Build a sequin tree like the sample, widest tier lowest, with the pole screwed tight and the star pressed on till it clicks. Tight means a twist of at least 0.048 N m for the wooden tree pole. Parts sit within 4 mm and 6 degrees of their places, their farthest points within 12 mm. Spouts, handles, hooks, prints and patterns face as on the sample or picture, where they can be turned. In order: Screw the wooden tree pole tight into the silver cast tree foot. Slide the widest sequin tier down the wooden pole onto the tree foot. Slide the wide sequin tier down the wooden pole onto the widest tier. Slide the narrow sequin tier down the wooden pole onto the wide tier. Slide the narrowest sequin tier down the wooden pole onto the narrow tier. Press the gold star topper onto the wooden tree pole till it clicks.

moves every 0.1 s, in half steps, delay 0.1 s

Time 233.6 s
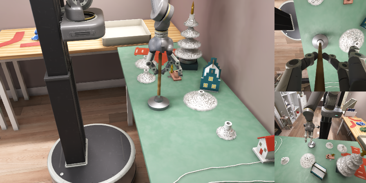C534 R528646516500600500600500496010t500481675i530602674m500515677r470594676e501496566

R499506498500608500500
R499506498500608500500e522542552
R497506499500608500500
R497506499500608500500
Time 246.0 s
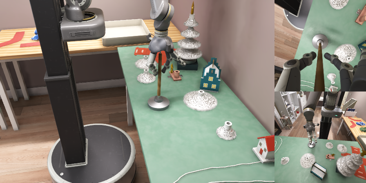C534 R528645516500600500579500561025t500475676i530625657m500523678r470623659e496491555

R500500500500394500500
R500500500501398502500t500505500m500496500r500502498
R500500500501418502500m500495500e488496472
R500502500502442499500t500506500m500495500
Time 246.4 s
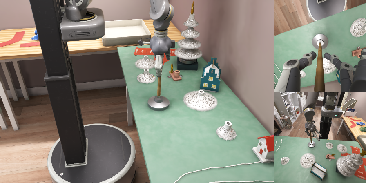C534 R528645516500600500509500600023t500476676i530625657m500522678r470622659e493489546

R498510501502468499500t500505500m500495500
R498518501t500501500m500495500
R501514502m500495500
Rt500503499i500499501m500497499
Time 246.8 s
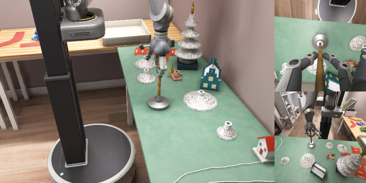C534 R528646516500600500480500598013t500481676i530625657m500517678r470622660e492489542

Rt500507498i500495504m500493497r500500499
Rt500510496i500493506m500489495r500495504
R498510501498506501500i500493506r500493506
R498510501500526500500t500509497i500492506m500488496r500494505
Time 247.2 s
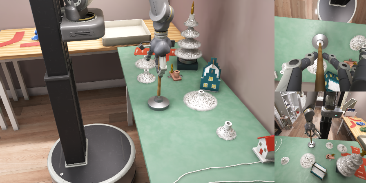C534 R528646516500600500480500598011t500481676i530621660m500516678r470618663e492489542

R501510502500550500500i500492506m500488495r500495503e518510521
R501510502501578502500i500492506r500495503e523512537
R501510502501598502500i500492505e524514538
R500510500500608500500i500492505r500502499
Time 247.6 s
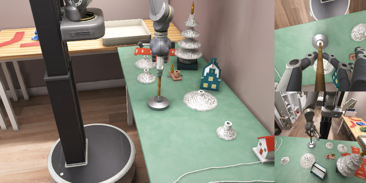C534 R528646516500600500516500599011t500482676i530612668m500516678r470606671e494490547

R500510500500610500500
R500510500501610502500i500494503
R500510500501608502500e528526550
R500510500500608500500i500496502r500501499
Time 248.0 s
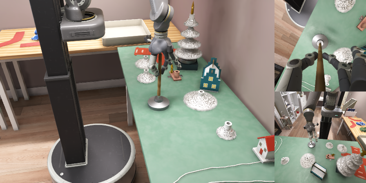C534 R528647516500600500583500555011t500482676i530603673m500516678r470607671e497492556

R500512500500610500500i500495502
R500512500500610500500
R499510498501608502500e527536554
R499510498500608500500i500498501e527542554
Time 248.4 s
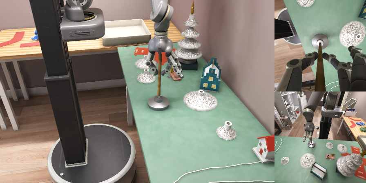C534 R528647516500600500597500476011t500482676i530597675m500516678r470604673e501497567

R499512498500610500500e526542550
R499512498500610500500e524544547
R499510498500608500500e522546547
R497512499500608500500
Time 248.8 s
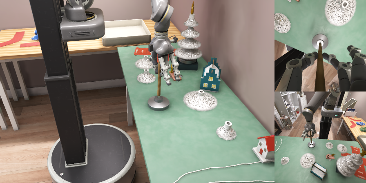C534 R528647515500600500548500412011t500482676i530595676m500516678r470603673e506505579

R497512499500610500500
R497510499500610500500
R497512499500608500500
R498512501500608500500e517558543
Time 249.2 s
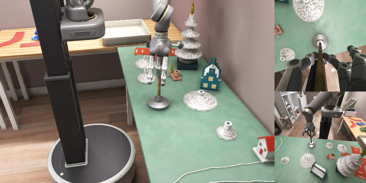C534 R528647515500600500468500405011t500482676i530595676m500516678r470603673e509514589

R498512501500608500500e515560544
R498512501500608500500e513558538
R498512501500610500500e510558537
R498512501500608500500e509558533
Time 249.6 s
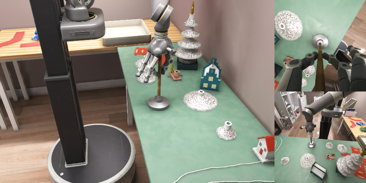C534 R528647515500600500409500459011t500482676i530595676m500516678r470603673e511525597

R498512501500602500500e508556529
R498510501500586500500
R499510503500564500500t500507498m500491497r500504497
R499502503500536500500t500503499m500496499r500502499
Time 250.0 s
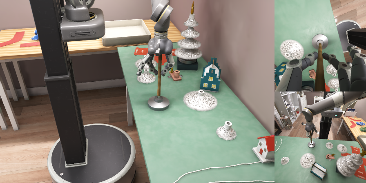C534 R527647516500600500405500532011t500482676i530595676m500516678r470603673e512535603

R498492501t500499500m500501500r500501500
R498492501500486500500t500498500m500502500
R500494500500462500500t500498500m500503500
R500498500499438498500t500497499m500505500r500499500
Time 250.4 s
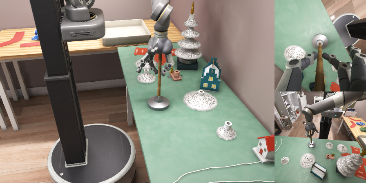C534 R527646516499600500409499541014t500479677i530595676m500517678r470603673e512536604

R502500499499420498500t500496499i500513493m500505500r500510494
R502498499500412500500i500517491m500504500r500514490
R500498500500410500500i500519488r500514490e494460477
R500500500500410500500t500499500i500516489r500512490
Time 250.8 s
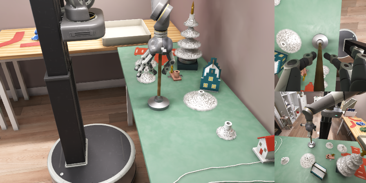C534 R527645516500600500401500485023t500475676i530605671m500522678r470610668e511527599

R502500499500412500500t500504500i500514489m500496500r500510492
R502500499500428500500t500506500m500495500
R500500500500448500500m500495500
R500510500500472500500t500506500m500495500
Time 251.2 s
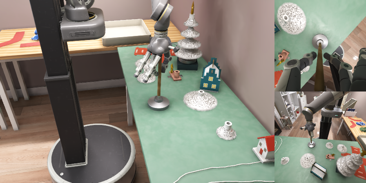C534 R527645515500600500430500429019t500477676i530623658m500520678r470625657e509518593

R500518500500490500500t500506500m500495500
R500514500t500501500m500494500
Rt500503498i500499501m500496498
Rt500506497i500494505m500492496r500497503
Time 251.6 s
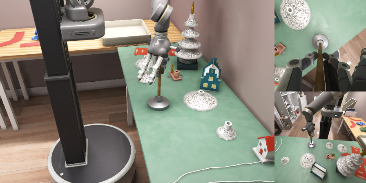C534 R528647515500600500441500420012t500481677i530625657m500516679r470625657e510517591

Rt500509496i500493506m500488494r500492507
R498510501500504500500i500492506m500489495r500491508
R500510500500522500500i500492506m500489495r500491507
R500510500500546500500i500492506r500491506
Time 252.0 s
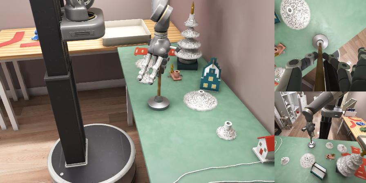C534 R527647515500600500440500420011t500481676i530618662m500515678r470618663e510517591

R498510501500574500500i500492505m500489496r500492505e512544528
R498512501501594502500t500508497i500492505r500492505e514556533
R500512500500604500500i500492505r500492505e511558532
R500512500500604500500i500492505r500492505e510556530
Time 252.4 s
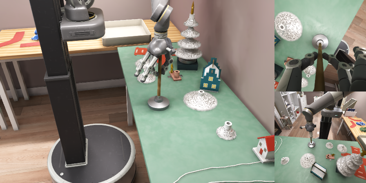C534 R527647516500600500408500460011t500481676i530608669m500515678r470608670e511524597

R498512501500586500500i500492505r500494503e508548525
R500512500500564500500e506538517
R500512500500536500500e505526509
R500510500500514500500i500499500r500497501e504516501
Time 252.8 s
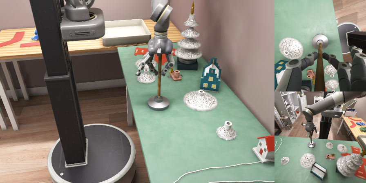C534 R527647516500600500403500524011t500481676i530599675m500515678r470599674e512533602

hold
Rm500488495r500496502
R498512501500502500500i500498501
R498512501500516500500
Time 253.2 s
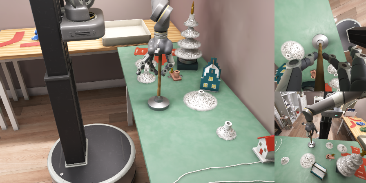C534 R528647516500600500404500529011t500481676i530598675m500515678r470596676e512534603

R500512500500536500500
R500512500500556500500
R500512500500574500500
R500512500500582500500
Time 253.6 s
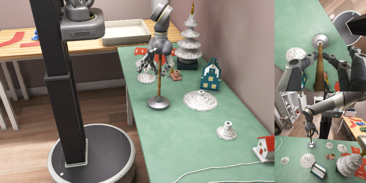C534 R528647516500600500418500558011t500481676i530596676m500515678r470595677e512537605

R501512502500580500500
R501512502500566500500e503544514
R501512502502550499500e503536509
R501512502502530499500
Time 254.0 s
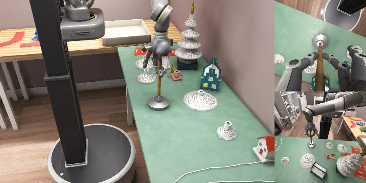C534 R527647516500600500459500591011t500481676i530596676m500515678r470594677e513545608

hold
hold
R500512500500516500500
R500512500500534500500t500512496i500500499m500483493r500502499
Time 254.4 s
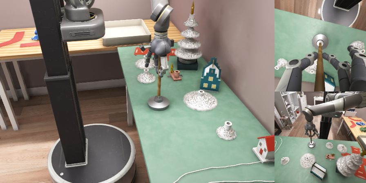C534 R528647516500600500468500595010t500481676i530596676m500515678r470594677e513547608

R501512502500550500500t500514495m500479491r500501499
R501512502500560500500t500514494m500479490
R500512500501554502500
R500512500501540502500i500499501r500499500
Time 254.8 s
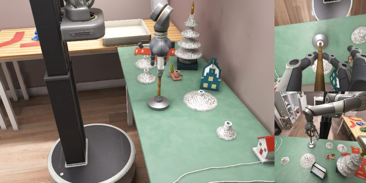C534 R528647516500600500505500600010t500482676i530595676m500515678r470595676e512552610

R501512502500522500500
hold
R501512502502504499500
hold
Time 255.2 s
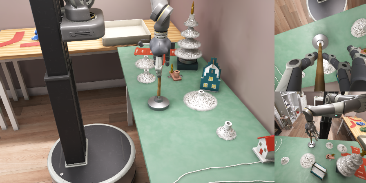C534 R528647516500600500518500598010t500482675i530594676m500515678r470594676e512554611

Rt500511496m500484493
R501510502t500504499m500494498
Rt500499500m500501500
R500508500t500498500m500502500
R500506500t500500499m500499500
R501494502t500499500m500501500
R501478502t500494500i500506497m500506500r500506498
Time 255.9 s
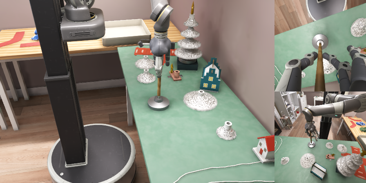C534 R528647516500600500518500598014t500480676i530594677m500517678r470594676e513554610

R500452500t500484500i500517491m500516500r500515492
R500430500t500483500i500517491m500516500r500517491
R500418500t500489500i500516490r500516490e487468511
R499414498i500513490r500514490e492500513
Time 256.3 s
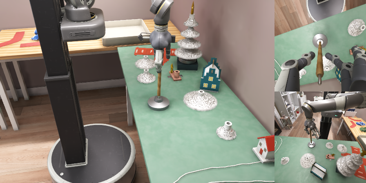C534 R528637516500600500519500598038t500468676i530609669m500530678r470607670e511546611

R500424500i500511491r500512491e497514510
R502436499i500508493r500508493e501514504
R508452497503494501500e504496494
R516470497506488500500r500501499
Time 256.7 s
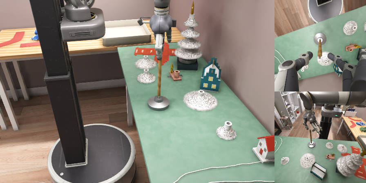C534 R528620516501600500519500598048t500463676i530622659m500534678r470624658e509547613

R528492495510476499500r500503497
R539508491515464495500r500503497
R553524488518452492500r500505496
R565538486521444488500r500503497
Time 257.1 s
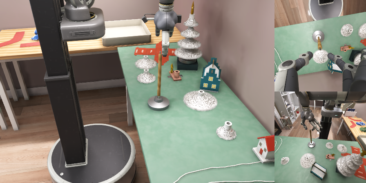C534 R533617515501600508501492600048t500463676i530624657m500534678r470620661e512539606

R575550485522442484500e532458400
R580556486523442480500r500505496e532470394
R580562486522444478500r500505496
R578568486519448476500
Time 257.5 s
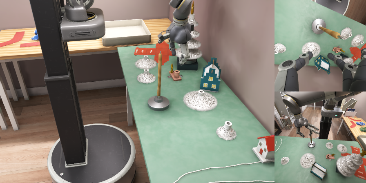C534 R550627512504596527456478587048t500463676i530624657m500534678r470620661e519531584

R575572489518450473500
R571576491518450471500
R566580490519450468500
R561584492518452466500
